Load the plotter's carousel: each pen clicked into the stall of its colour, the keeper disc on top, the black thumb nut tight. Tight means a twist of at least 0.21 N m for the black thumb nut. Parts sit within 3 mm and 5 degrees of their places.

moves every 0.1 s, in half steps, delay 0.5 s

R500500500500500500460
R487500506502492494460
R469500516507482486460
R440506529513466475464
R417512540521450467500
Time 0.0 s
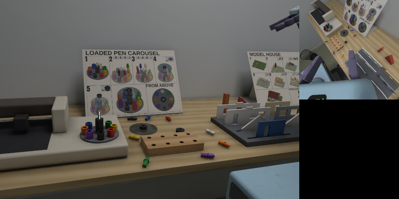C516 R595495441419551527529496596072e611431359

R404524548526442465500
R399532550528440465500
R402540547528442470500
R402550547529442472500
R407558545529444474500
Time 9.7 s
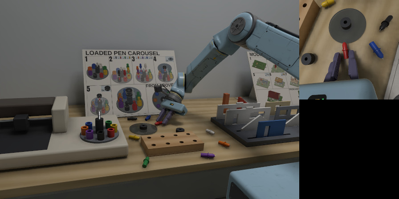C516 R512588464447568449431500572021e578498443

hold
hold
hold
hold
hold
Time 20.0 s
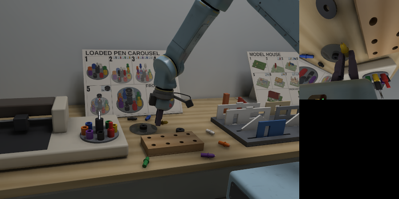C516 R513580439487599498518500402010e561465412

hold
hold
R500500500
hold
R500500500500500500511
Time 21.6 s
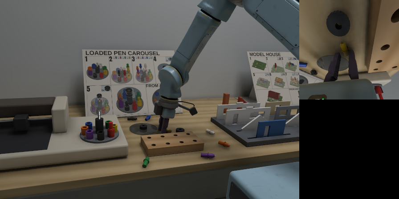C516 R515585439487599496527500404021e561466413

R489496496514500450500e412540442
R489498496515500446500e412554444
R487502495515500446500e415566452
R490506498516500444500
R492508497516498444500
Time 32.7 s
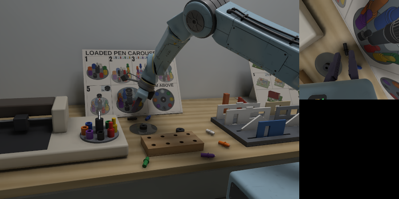C516 R486579475458591502506500600021e536490410

R500502494
hold
hold
R500500500500498500479
hold
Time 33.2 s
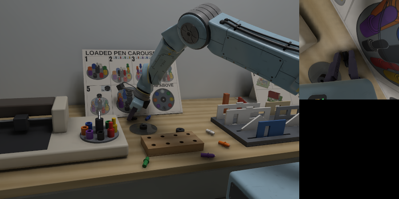C516 R482588474458591502506501600021e533497411

hold
hold
hold
hold
hold
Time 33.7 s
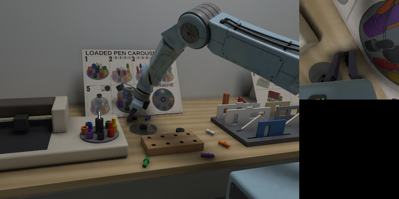C516 R482588473458591502505500600019e533496411

hold
R503478497501498498500
R513456494501492498500
R540452478501470496500
R568462465500448494500
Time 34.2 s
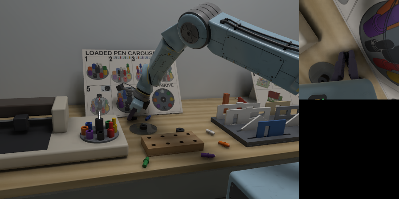C516 R482588473458591502505500600010e533496411

R586476457499438496500
R589490454498436499500
R587502453497432501500
R575510459495434502500
R549522471495448502500
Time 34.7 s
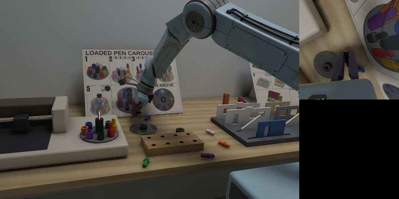C516 R491579469461592494484499599010e539486410

R524532486497468503500
R508536495499486502500
R502532501500496500500
R500524500
R500516500
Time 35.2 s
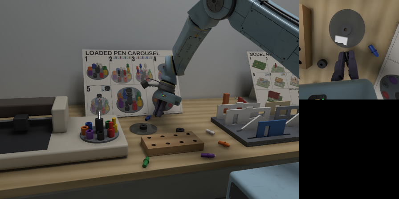C516 R511580459469591472433500574010e551479417

R500508500
hold
hold
R500500500500500500511
hold
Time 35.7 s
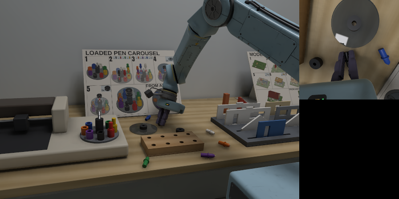C516 R512587458471591470429500570010e551483420

hold
hold
R500496500
R499476502
R496456505500496500500
R495454502506480496500
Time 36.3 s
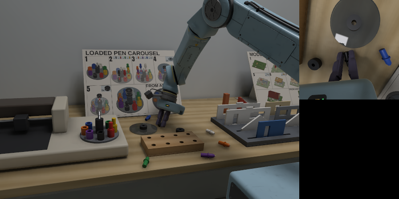C516 R512588458471591470429500570021e551484420

R495464496510462491500
R494476493513442488500
R496488492516426487500
R497496490514420486500
R495496490511418487500
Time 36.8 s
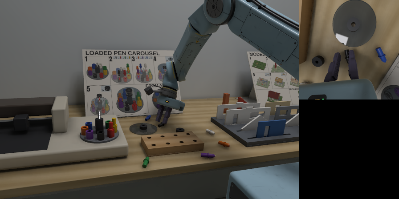C516 R512581459472591470426500568021e551480418

R497498490507418486500
R497500490505416487500
R498500489501414485500
R500500489499418485500
R499502491497418484500e474506473
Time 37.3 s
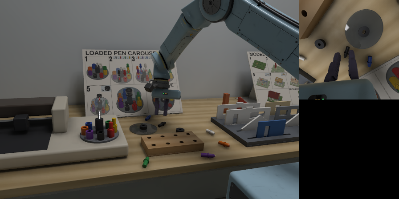C516 R510577457501596473401505512021e545481413

R501502492495418483500e474502471
R501502492494416483500
R503500492492418480500
R503500492494418476500
R502502494493420474500
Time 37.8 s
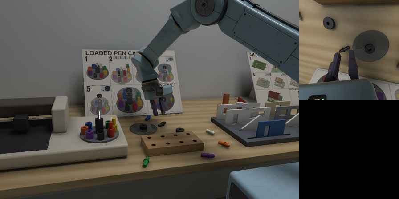C516 R510576454530595489423517438021e539483408

R501502496493422472500
R503502497494422470500
R503502497494424464500
R504504499497428463500
R504508501498446470500
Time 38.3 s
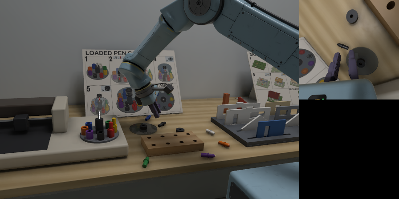C516 R510577452548587515494520402021e534482400

R502508501499466478500
R501508503500482489500
hold
R500498500500500500500
hold
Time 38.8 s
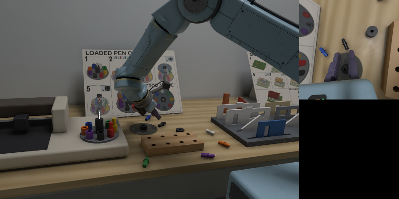C516 R511578451552572546563505422021e529482391

R500500500
R502502501
R508516507
R516532514
R517536517
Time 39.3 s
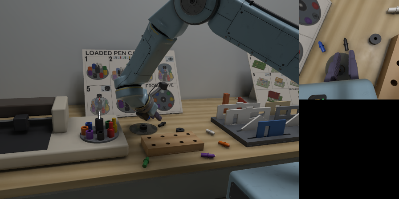C516 R511578452551568552572500430021e527483390

R515530516
R510522514
R506514513
R499506508
R496502505
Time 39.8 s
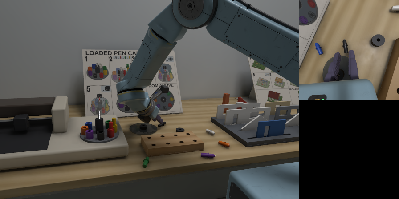C516 R514584454551568552571500430021e527486392

hold
hold
R500500500500498500479
hold
hold
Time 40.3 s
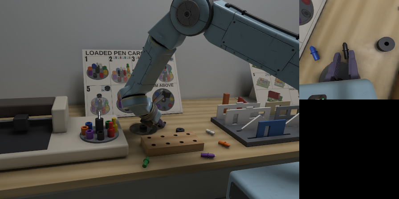C516 R515587457551568552571500430021e526489394

hold
hold
hold
hold
hold
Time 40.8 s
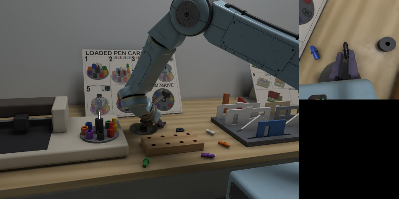C516 R515587457551568553572500431011e526489394

R496474499499502502500
R492448493496504505500
R481430476486516520500
R466426458474530537500
R454432445468542546500
R442442436469548550500
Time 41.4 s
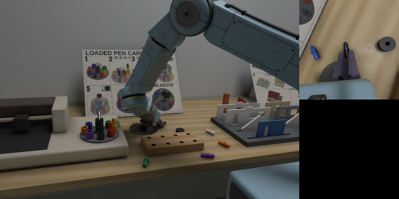C516 R515587457551568552572500431010e527487394

R435452427471552549500
R433458422477556547500
R430464419483556547500
R429470421490556545500
R433476422495556543500
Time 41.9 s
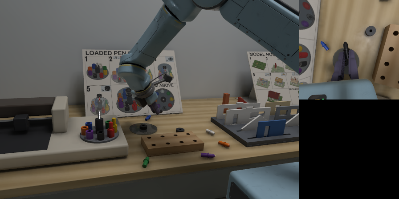C516 R506569447538589526552503415010e541471397

R435484427502552541500
R441488434509548539500
R450490444512544536500
R461494456513538535500
R466498464514534531500
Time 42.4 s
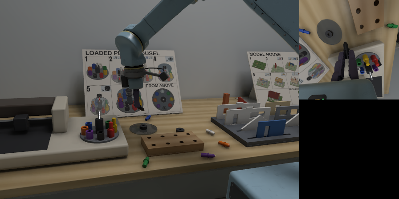C516 R488559426501600501503501400010e548461393

R472500471514528526500
R477502475514524524500
R483502481513522522500
R485502484512520519500
R486504486514518520500
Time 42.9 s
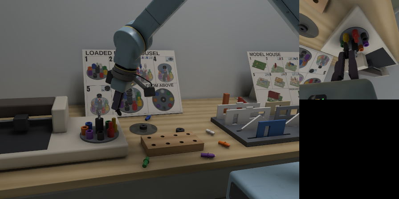C516 R474556411469594516462503408010e547455376

R488508487515516523500
R490510488515518523500
R490514492515518523500
R494516493514514520500
R497518497510510514500
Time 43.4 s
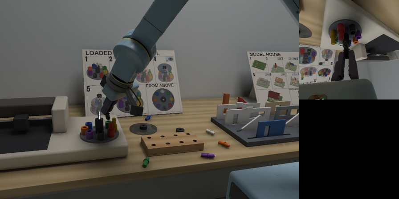C516 R469556405456583535442503418010e540456355

R500514500506504507500
hold
R502500501500500500500
R500500500
R498502499
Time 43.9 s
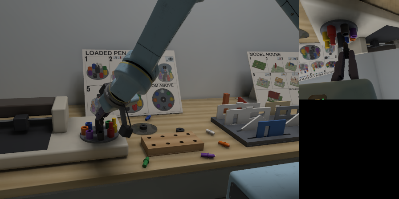C516 R466559402446567551431500428010e532466334

R499510497
R498518495502500501500
R497522497
R498524499
R500524500
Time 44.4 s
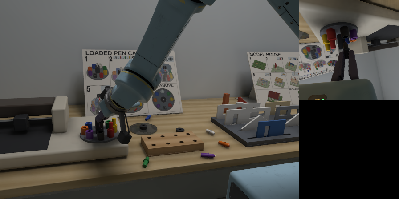C516 R466560402446565553430500428010e532467333

R500522500
R500520500
R500518500
hold
hold
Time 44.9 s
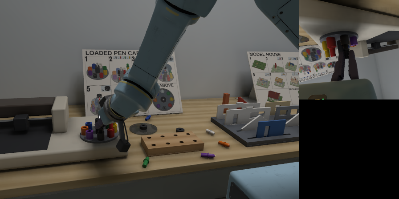C516 R466566401446565553430500428010e528472332

R500506500
R500496500
R500494500
hold
hold
R500494500500500500510
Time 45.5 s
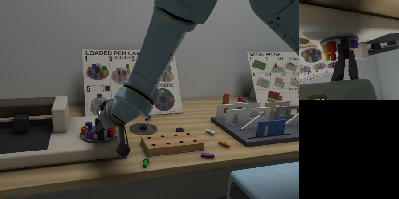C516 R466568401445564554430500428010e527473332

R500494500502500501508
R503498499
hold
R501498498
R499496497
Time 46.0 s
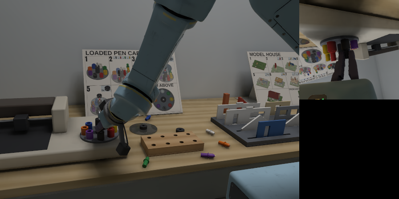C516 R466567402446565553430500428011e528472333

R500486494
R503470491
R513462498503496492500
R525464520511488476500
R532476548520478458503
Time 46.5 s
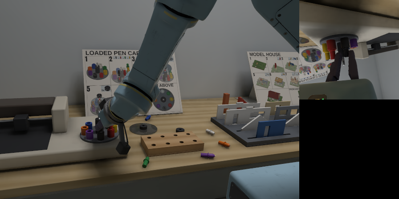C516 R466566401446565553430500428018e528472332

R539492568525468443500
R543502582525464437500
R544508589524462434500
R544512589520462435500
R544514589517462436500
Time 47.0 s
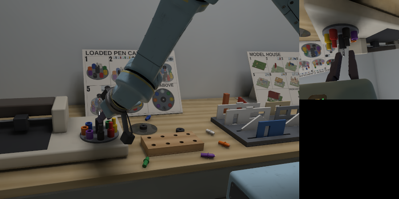C516 R469558403450568554436513425018e533465333

R543514586514460437500
R543518586511460436500
R541520585506460436500
R540520583504460437500
R541524581501458434500
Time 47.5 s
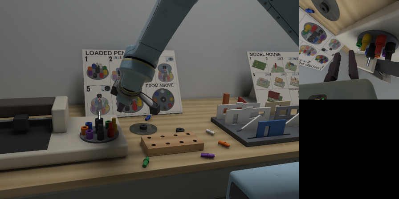C516 R481560426475578558485556418021e532465352

R536528577497458433500
R532532569494460434500
R530540562492460433500e479560552
R523544549491466443500
R512540530493476461500
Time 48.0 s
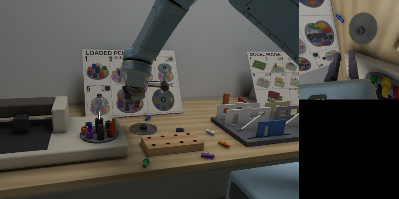C516 R492565449502580560550551430021e531470375

R508528514497488480500
hold
R500502500498498499500
hold
R500500500500500500500
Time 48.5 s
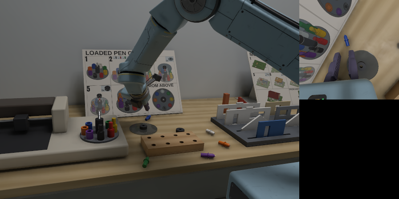C516 R500576466527575560588506453021e526484388

R502510507
R505526517
R509536522
R510534521
R506526517
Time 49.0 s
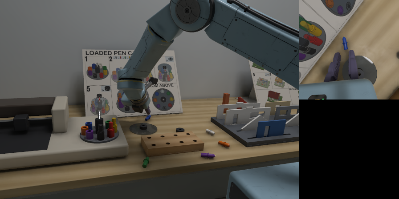C516 R501578467529575560590500456021e526486389

R502520513
R497510508
R496504505
R497502503
hold
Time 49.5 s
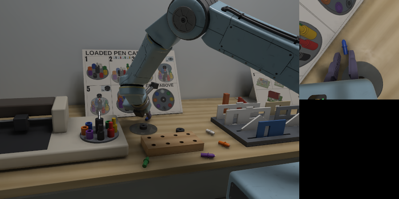C516 R503585471530574560590499456021e524492393

hold
R500500500500498500479
hold
hold
hold
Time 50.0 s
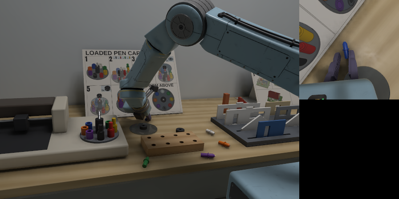C516 R502587473530574560590500456021e524494395

hold
hold
hold
hold
R498476499
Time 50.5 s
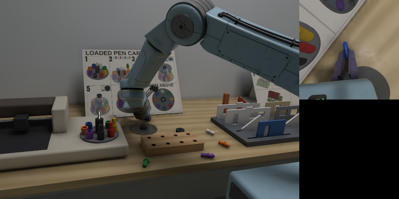C516 R502587473529574560590500457010e524494394

R494450493499502504500
R479430475489504517500
R465422457478506530500
R453430442471508538500
R444440433465510545500
R437452428462512546500
